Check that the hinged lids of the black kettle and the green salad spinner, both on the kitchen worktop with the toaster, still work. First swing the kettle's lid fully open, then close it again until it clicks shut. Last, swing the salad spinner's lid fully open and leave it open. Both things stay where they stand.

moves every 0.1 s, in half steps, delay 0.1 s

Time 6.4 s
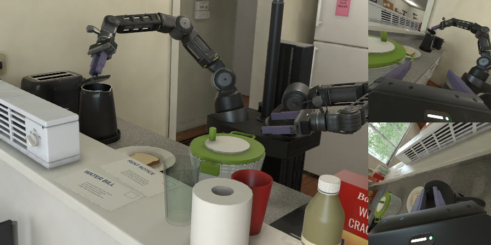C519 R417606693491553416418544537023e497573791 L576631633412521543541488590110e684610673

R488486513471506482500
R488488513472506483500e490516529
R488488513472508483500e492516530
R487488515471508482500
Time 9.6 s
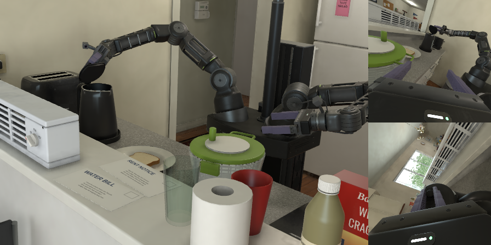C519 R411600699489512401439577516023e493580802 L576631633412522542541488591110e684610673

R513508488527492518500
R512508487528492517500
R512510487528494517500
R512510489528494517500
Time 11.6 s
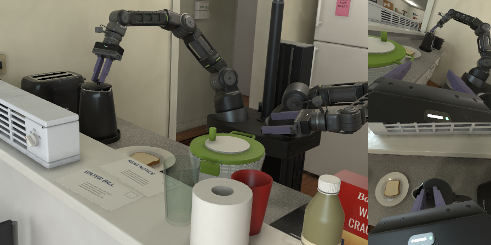C519 R420614690474584452411498545023e501569777 L576631633412522543541488590110e684610673

R501504501500500500521
hold
hold
hold
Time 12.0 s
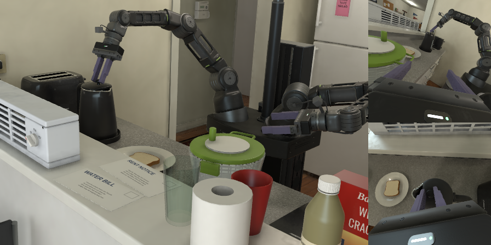C519 R420615690474584453411498545034e501569777 L576631633412522542541488591110e684610673

R501498501
hold
R505490507 L500498503500500500460
R509474516 L500498503500500500460
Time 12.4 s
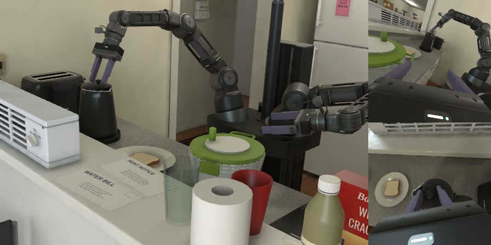C519 R420614690474584453411498545044e501569777 L576631633412522543541488590110e684610673

R514452529 L501498501500500500460
R521434540e517488520
R525424547e520486523 L500500503500500500460
R527422551 L500498503500500500460
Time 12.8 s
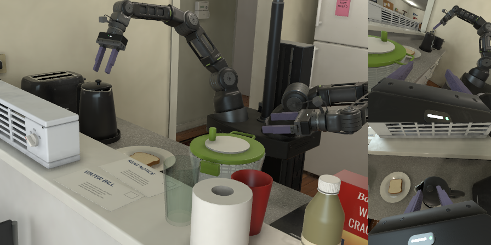C519 R424601698474584452411498545044e505565782 L576631633412521543541488590090e684610673

R525430547 L500498503500500500460
R521444537 L500498503500500500460
R513462525 L500500503500500500460
L501500501499500499460
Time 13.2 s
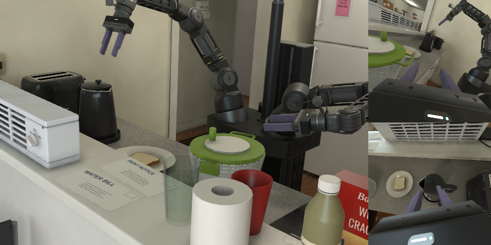C519 R428589706474584452411498545044e509563785 L576631633412521543541488590054e684610673

R502498504 L501498501499500499468
R500500503
hold
hold
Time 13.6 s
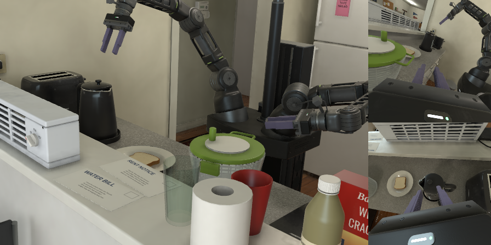C519 R428588706474584452411498545044e509563785 L576631633412522543541488590022e684609673

hold
L502498504
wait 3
L500498503
L500498506494500495500
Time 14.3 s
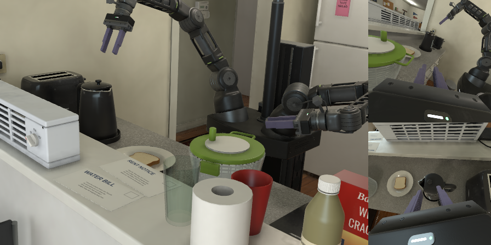C519 R428588706474584452411498545044e509563785 L576631633412522543541488590022e684609673

L499498507488500484500e496476507
L498498509480500471500e492460512
L499500507471498461500e485442516
L497502503463498451500e477426520
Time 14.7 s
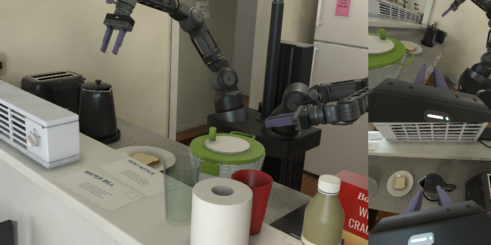C519 R428588706474584452411498545044e509563785 L576631634417541539539492592022e682600676

L497500497457494446500e466418523
L494496492451492443500e458414527
L489492485449492444500e449414527
L485486481445492448500e443420525
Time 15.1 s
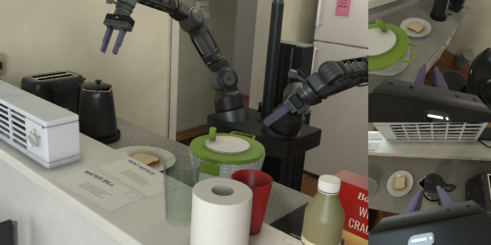C519 R428588706474584452411498545044e509563785 L574631633442580514535509593022e673582682

L478482480446494455500e442430523
L471478485450498463500
L467480489456500471500
L468482493463500481500
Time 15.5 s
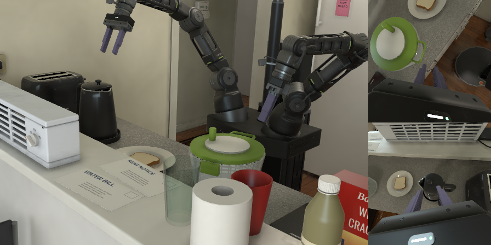C519 R428588706474584452411498545044e510563785 L569627628471593477539533586022e660568686

L476486497474502487500
L484490499485502492500
hold
L501498501497500500500
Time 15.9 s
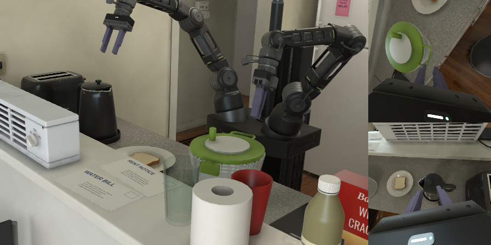C519 R428588706474584452411498545044e509563785 L563624628480590462543543579022e655565687

hold
hold
hold
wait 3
L503498500
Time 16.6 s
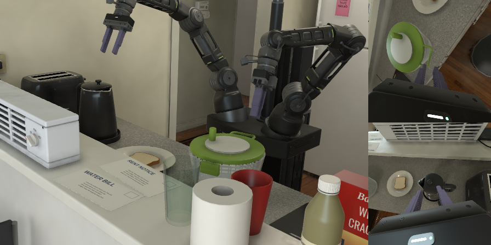C519 R428588706474584452411498545044e509563785 L564624627479590461543544579022e656565687

hold
hold
hold
L488518495
L477538487
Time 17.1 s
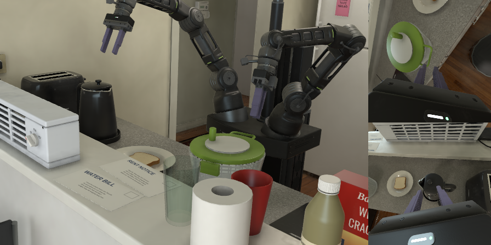C519 R428588706474584452411498545044e509563785 L563625627479590461543544579022e654564687

L472550480500498500500
L473554482
L481546486
L488532489
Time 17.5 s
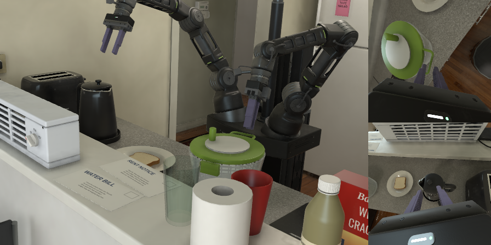C519 R428588706474584452411498545044e510563785 L557636623480590461542543580022e645560686

L493522493
L496514496500500503484
L499506499
L500502500500500500500
